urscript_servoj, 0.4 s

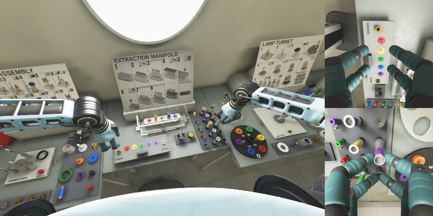R joints 70 73 -96 102 -102 67 -64, 425 -368 132, 0 0 -100, 11 -99 0, 11, tips 19 -13 131, 19 15 131, -19 7 128, -19 -7 129. L joints 104 57 -125 134 -101 68 84, 332 186 205, 0 0 -100, 99 13 0, 31, tips 19 23 131, 19 -23 131, -19 -23 131, -19 23 131. Torso joints 828. Base. Head -5 55. Camera 125 -7 717, 57 -5 -82, -9 -100 0
servoj([1.2283, 1.2694, -1.6773, 1.7791, -1.7782, 1.1680, -1.1183]) # right
rq_move(229) # right
set_thumb([0.019, -0.013, 0.131]) # right
set_index([0.019, 0.015, 0.131]) # right
set_middle([-0.019, 0.007, 0.128]) # right
set_ring([-0.019, -0.007, 0.129]) # right
servoj([1.8191, 0.9966, -2.1756, 2.3425, -1.7572, 1.1952, 1.4666]) # left
rq_move(185) # left
set_thumb([0.019, 0.023, 0.131]) # left
set_index([0.019, -0.023, 0.131]) # left
set_middle([-0.019, -0.023, 0.131]) # left
set_ring([-0.019, 0.023, 0.131]) # left
set_torso([0.828])
set_base([0.000, 0.000, 0.0000])
set_head([-0.0890, 0.9613])

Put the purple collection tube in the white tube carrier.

servoj([1.3420, 1.2083, -1.5817, 1.8927, -1.7252, 1.3845, -0.9771]) # right
rq_move(255) # right
set_thumb([0.019, -0.006, 0.128]) # right
set_index([0.019, 0.005, 0.128]) # right
set_middle([-0.019, 0.006, 0.128]) # right
set_ring([-0.019, -0.006, 0.128]) # right
servoj([1.8188, 0.9965, -2.1754, 2.3404, -1.7562, 1.1947, 1.4645]) # left
rq_move(186) # left
set_base([0.000, 0.000, 0.0002])
set_head([-0.0918, 0.9603])
